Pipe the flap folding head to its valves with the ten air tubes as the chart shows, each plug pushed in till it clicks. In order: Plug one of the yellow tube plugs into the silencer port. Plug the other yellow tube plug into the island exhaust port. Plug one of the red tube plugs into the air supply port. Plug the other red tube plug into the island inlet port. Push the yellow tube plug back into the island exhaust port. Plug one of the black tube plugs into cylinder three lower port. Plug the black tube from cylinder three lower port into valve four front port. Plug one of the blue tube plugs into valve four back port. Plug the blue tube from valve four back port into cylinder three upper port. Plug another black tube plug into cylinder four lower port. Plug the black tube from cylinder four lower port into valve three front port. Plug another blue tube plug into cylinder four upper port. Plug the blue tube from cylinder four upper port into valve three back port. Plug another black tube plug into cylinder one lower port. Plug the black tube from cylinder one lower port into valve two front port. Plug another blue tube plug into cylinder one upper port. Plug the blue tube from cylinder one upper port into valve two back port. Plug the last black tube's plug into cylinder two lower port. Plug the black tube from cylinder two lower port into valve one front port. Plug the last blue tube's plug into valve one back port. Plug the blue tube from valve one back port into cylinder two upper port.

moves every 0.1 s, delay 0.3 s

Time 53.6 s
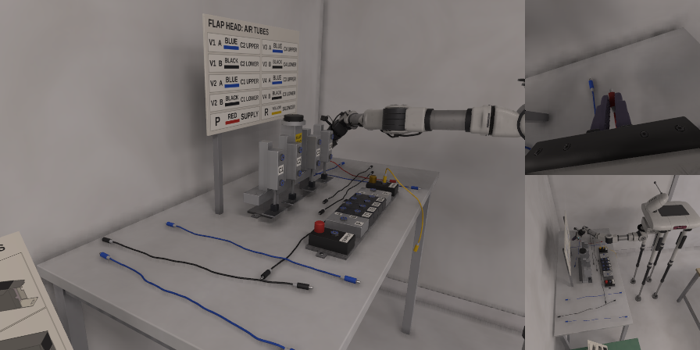C516 R558590655441569543559500581011e608538541

R508451479505495507500
R508451480504495508500
R509451480504494508500e495471483
R509450479504494507500
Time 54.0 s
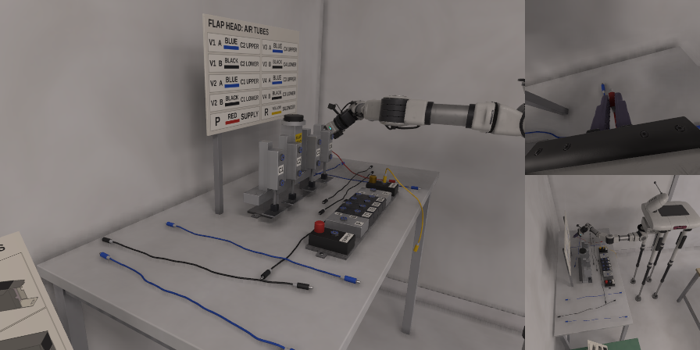C516 R561571646433560543554500584011e602528531

R509450479504495507500
R509450479504495508500
R508450479504494508500
R508450479504494508500
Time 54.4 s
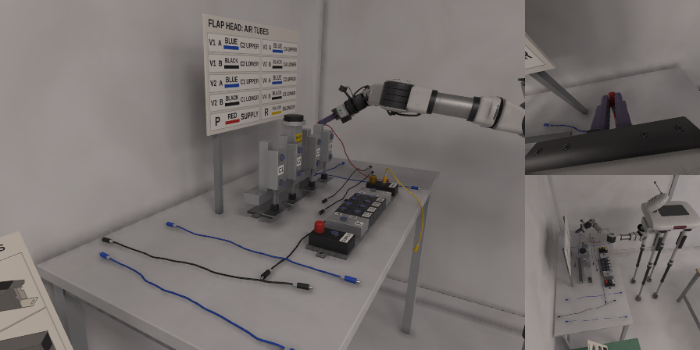C516 R565550637423549541547500588011e600517523

R509451479503494508500e505471489
R509451478503494508500
R510450478503495508500
R509450478503495508500
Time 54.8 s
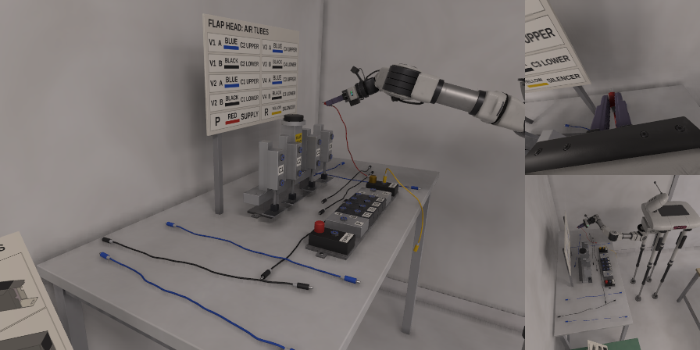C516 R569529628415537537540500592011e601505517

R509450479503494508500e503488492
R509451479503494509500e503490493
R509452478503494509500
R510451478502495509500
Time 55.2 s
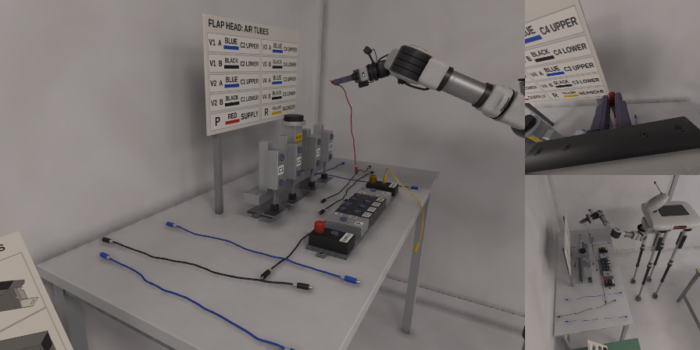C516 R574507618409525532533500594011e603496512

R509453479502495508500e506485493
R508457481502495508500e502494496
R505465481502495507500
R501473479501496506500
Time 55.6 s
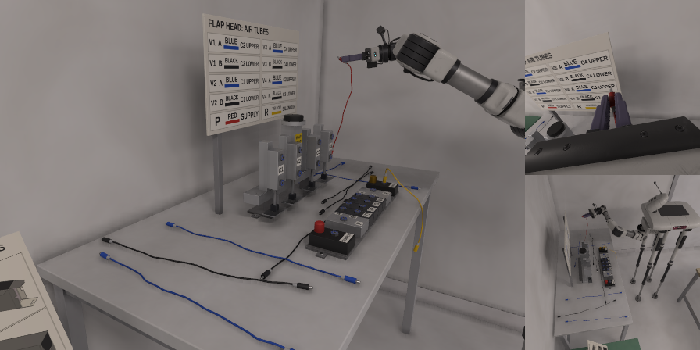C516 R578487609404512525526500597011e606489508

R496481474501497503500
R491490470500497501500
R486497464500496500500
R483500459500494500500
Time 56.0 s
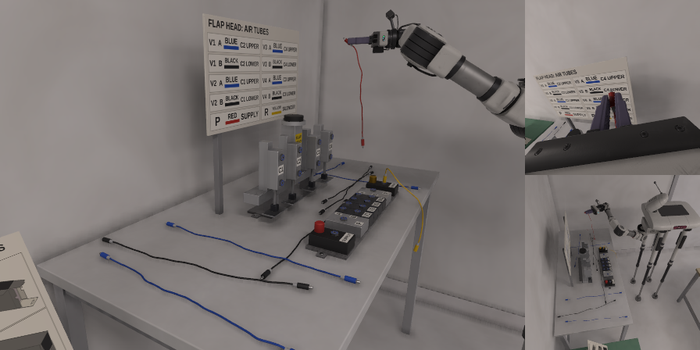C516 R579475601402504521521500598011e607486505

R480501453500494500500
R478502450500494500500
R477503449500494500500
R478502450500494500500
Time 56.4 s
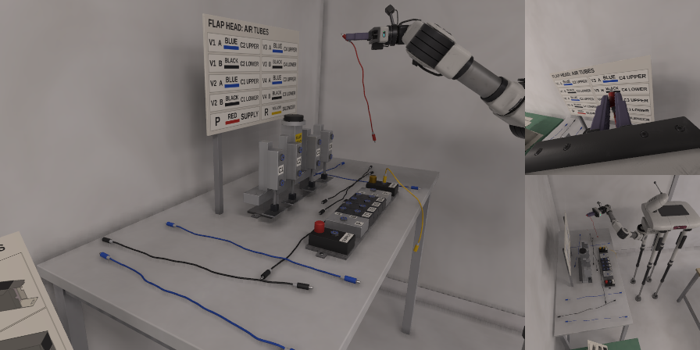C516 R572474582401503513513500599011e605486488

R479501450500494500500
R479502450500495500500
R478502449500495500500
R478502449500494500500
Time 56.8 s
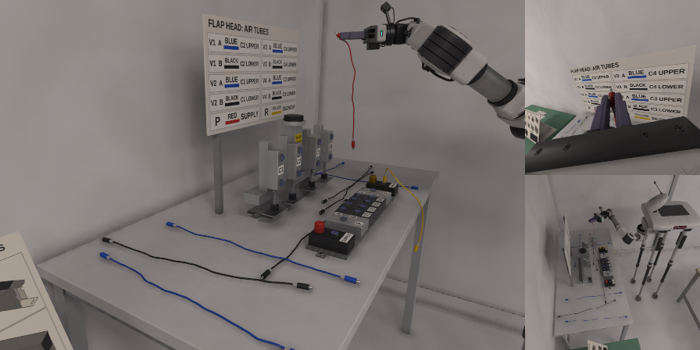C516 R562475560400503505505500600011e606490469

R479502450500494500500
R479502450500494500500
R478502449500494500500
R478502449500494500500e521505466
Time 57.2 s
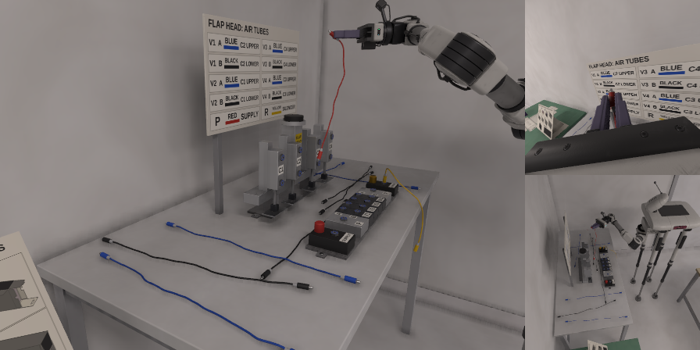C516 R553476538400503497497501600011e610496452

R479502449500495500500e523504467
R480501450500495500500e520508471
R479502450500495500500e518511474
R478503449500494500500e517511477
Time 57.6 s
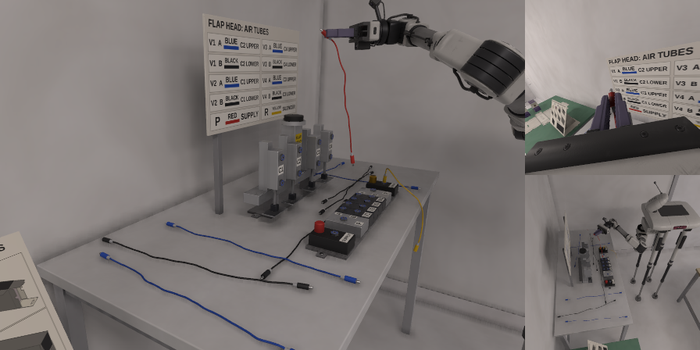C516 R543477516401503488488501599011e618499437

R479502449500494500500
R479502450500495500500
R479502450500495501500
R479502449500494501500e513510486
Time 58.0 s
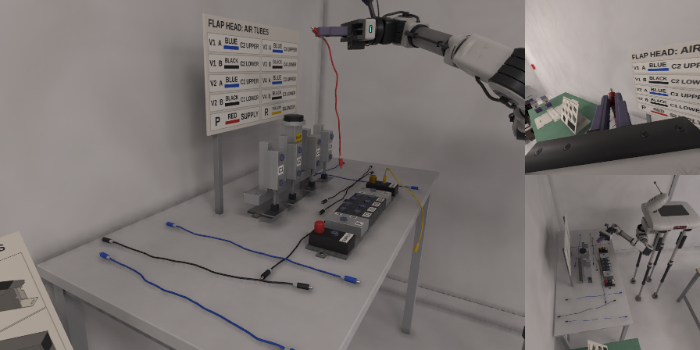C516 R534477495402504480480501598011e626504427

R479502449500494500500e513506488
R480502450500495500500
R480502450500495500500
R479502450500494500500
